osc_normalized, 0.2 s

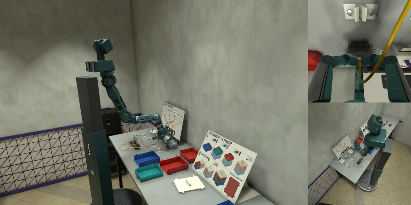R 388 -358 57, 42 -14 -90, 70 68 22, 5, tips 0 -13 136, 12 7 136, -5 3 133. Base. Camera -809 -1589 825, 64 74 -23, 75 -66 -6

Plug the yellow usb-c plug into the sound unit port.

[0.005, -0.003, 0.009, 0.005, 0.009, 0.000, 1.00, 0.000, 0.000, 0.000, 0.000, 0.000, 0.000, -0.003, 0.002, -0.007, 0.000, 0.000, 0.000]
